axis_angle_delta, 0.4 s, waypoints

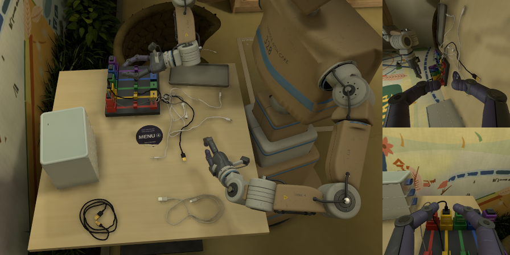R 586 -200 183, 93 -27 -24, -28 -96 -3, 25, tips 0 -21 147, 0 20 147. L 422 171 136, 7 -93 -37, -3 37 -93, 16, tips 0 17 130, 0 -16 131. Base. Camera 685 730 1124, -20 -53 -82, -94 34 1

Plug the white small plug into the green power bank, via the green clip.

right position: 0.0 1.3 0.6; rotation: -0.87 0.04 0.48 14.0; gripper: 4.5; thumb: 0.0 -1.0 -1.6; index: 0.0 0.8 -1.6
left gripper: 1.6; thumb: 0.0 0.0 0.0; index: 0.0 0.0 0.0
base: 0.0 0.0 0.0
